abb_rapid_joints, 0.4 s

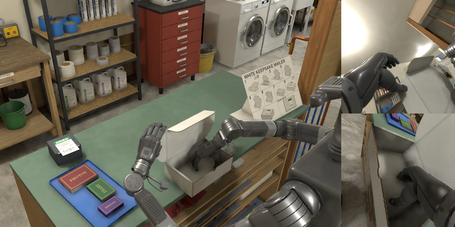R joints 64 24 -68 98 54 -71 16, 486 1 880, -2 -7 -100, 65 76 -7, 68, tips 15 6 124, 21 88 125, 4 88 125, -13 89 122, -28 90 109. L joints 36 30 -6 81 137 -59 -84, 562 197 1101, 47 -86 -20, -2 21 -98, 74, tips 14 -3 125, 21 -92 126, 4 -91 126, -13 -92 122, -28 -91 108. Torso joints 289. Base. Camera -196 867 1869, 61 -58 -54, -68 -73 1
T_ROB_R: MoveAbsJ [63.6,23.9,-67.6,97.8,53.7,-70.7,16.3], vmax, fine, tool0;
T_ROB_R: g_MoveTo 67.6;
T_ROB_R: Set_thumb [14.5,5.6,124.2];
T_ROB_R: Set_index [21.2,88.5,125.5];
T_ROB_R: Set_middle [3.7,87.8,125.5];
T_ROB_R: Set_ring [-12.6,88.8,121.6];
T_ROB_R: Set_little [-27.6,90.1,108.8];
T_ROB_L: MoveAbsJ [35.8,29.6,-5.5,80.5,137.2,-58.8,-83.7], vmax, fine, tool0;
T_ROB_L: g_MoveTo 73.7;
T_ROB_L: Set_thumb [14.5,-2.7,125.1];
T_ROB_L: Set_index [21.1,-91.6,125.8];
T_ROB_L: Set_middle [3.5,-91.3,125.7];
T_ROB_L: Set_ring [-12.6,-91.8,121.7];
T_ROB_L: Set_little [-27.6,-90.7,108.5];
Set_torso [289.0];
Set_base [0.0,0.0,0.0];

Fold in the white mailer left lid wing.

T_ROB_R: MoveAbsJ [63.5,23.4,-68.5,96.4,54.1,-71.6,15.8], vmax, fine, tool0;
T_ROB_R: g_MoveTo 67.8;
T_ROB_R: Set_thumb [14.6,6.3,124.2];
T_ROB_R: Set_index [21.4,87.0,126.2];
T_ROB_R: Set_middle [4.7,90.0,125.5];
T_ROB_R: Set_ring [-12.5,89.1,121.4];
T_ROB_R: Set_little [-27.5,89.8,108.7];
T_ROB_L: MoveAbsJ [35.1,54.7,-24.9,98.4,125.9,-27.5,-37.4], vmax, fine, tool0;
T_ROB_L: g_MoveTo 96.0;
T_ROB_L: Set_thumb [15.4,12.1,123.6];
T_ROB_L: Set_index [21.1,-105.6,124.8];
T_ROB_L: Set_middle [4.0,-105.8,125.7];
T_ROB_L: Set_ring [-12.6,-106.6,121.8];
T_ROB_L: Set_little [-28.0,-104.2,102.6];
